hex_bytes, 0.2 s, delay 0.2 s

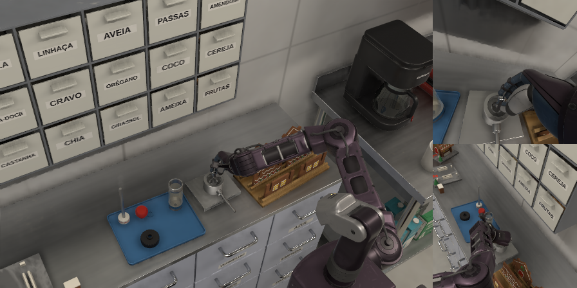R 71 1231 1015, -35 94 -2, -7 0 100, 11, tips 13 27 104, 20 51 105, 4 52 105, -8 35 47, -18 35 43. Base. Camera 1322, 5 73 68, 100 -6 0

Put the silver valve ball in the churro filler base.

7CF81D864800800800FFF800800800800800800800800800800800800800800800800800800
